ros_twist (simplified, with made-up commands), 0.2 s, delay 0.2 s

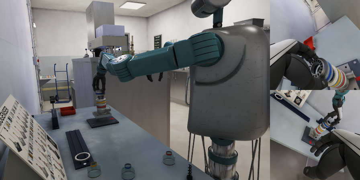R 421 -128 258, 0 0 -100, 70 71 0, 38, tips 14 20 124, 24 73 125, 7 73 125. L 683 101 201, 0 0 -100, -98 20 0, 50, tips 15 -14 124, 24 -80 125, 6 -79 125. Base. Camera -110 865 393, 56 -81 -18, -82 -57 -3

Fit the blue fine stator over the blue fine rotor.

right_twist: {linear: {x: 0.000, y: 0.000, z: 0.000}, angular: {x: 0.00, y: 0.00, z: 0.00}}
right_gripper: {position: 0.038}
right_thumb: {thumb_x: 0.000, thumb_y: 0.000, thumb_z: 0.000}
right_index: {index_x: 0.000, index_y: 0.000, index_z: 0.000}
right_middle: {middle_x: 0.000, middle_y: 0.000, middle_z: 0.000}
left_twist: {linear: {x: 0.001, y: 0.000, z: -0.043}, angular: {x: 0.00, y: 0.00, z: 0.00}}
left_gripper: {position: 0.035}
left_thumb: {thumb_x: 0.000, thumb_y: 0.000, thumb_z: 0.000}
left_index: {index_x: 0.000, index_y: 0.000, index_z: 0.000}
left_middle: {middle_x: 0.000, middle_y: 0.000, middle_z: 0.000}
cmd_vel: {linear: {x: 0.000, y: 0.000}, angular: {z: 0.00}}
